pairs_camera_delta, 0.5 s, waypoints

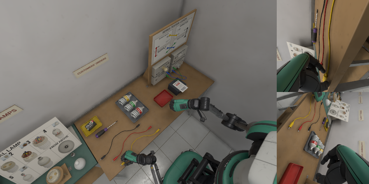R 244 84 919, -15 -17 97, -94 34 -8, 14, tips 15 26 124, 15 67 126, 7 43 74, -10 40 66, -21 39 60. L -97 488 930, -57 74 35, 66 67 -34, 11, tips 12 -28 124, 15 -65 126, 6 -43 74, -10 -40 66, -21 -39 59. Base. Camera 1053, -4 -55 -84

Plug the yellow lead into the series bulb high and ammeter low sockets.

R: position x=+0 y=+1 z=+1 grip=+6 thumb thumb_x=+0 thumb_y=-4 thumb_z=+1 index index_x=+0 index_y=+4 index_z=+0 middle middle_x=+0 middle_y=+0 middle_z=-1 ring ring_x=+0 ring_y=+0 ring_z=+0 little little_x=+1 little_y=+0 little_z=-1 | L: position x=-1 y=+3 z=+3 rotation rx=+0.1 ry=+0.0 rz=-0.4 grip=-11 thumb thumb_x=+3 thumb_y=-9 thumb_z=+0 index index_x=+1 index_y=+10 index_z=+0 middle middle_x=+0 middle_y=+0 middle_z=+0 ring ring_x=+0 ring_y=+0 ring_z=+0 little little_x=+0 little_y=+0 little_z=+1 | base forward=+0 left=+0 turn_left=+0.0
